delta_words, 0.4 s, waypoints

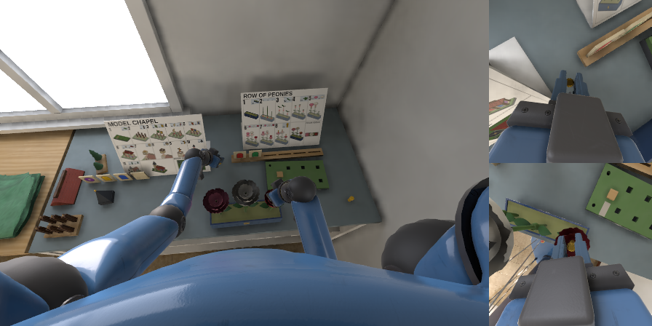R 108 737 277, -21 93 29, 82 0 57, 20. L -124 891 523, 33 82 46, 81 0 -58, 18. Base. Camera 959, 0 87 49, 100 0 0

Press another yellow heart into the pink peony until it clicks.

R near 1 open 13 L right 14 up 80 near 42 tipnear 1 cw 4 tipright 2 close 18 B500500500
